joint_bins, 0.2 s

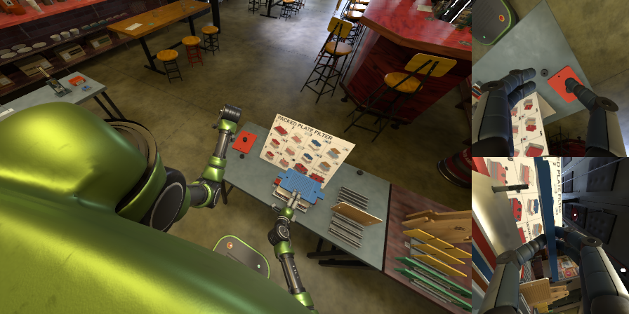R joints -39 -19 93 -63 -39 78, 497 -74 146, 98 -1 19, -19 0 98, 5, tips 0 -12 144, 12 10 147, -12 10 146. L joints 14 16 103 -22 -86 -149, 573 386 232, 0 0 -100, 64 77 0, 46, tips 0 32 146, 12 -31 147, -12 -31 147. Torso joints 748. Base. Camera 93 38 920, 47 29 -84, 53 -85 0

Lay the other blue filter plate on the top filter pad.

129 128 125 128 133 130 0 128 128 128 128 128 128 128 128 128 128 128 128 128 128 128 93 128 128 128 128 128 128 128 128 128 128 128 128 128
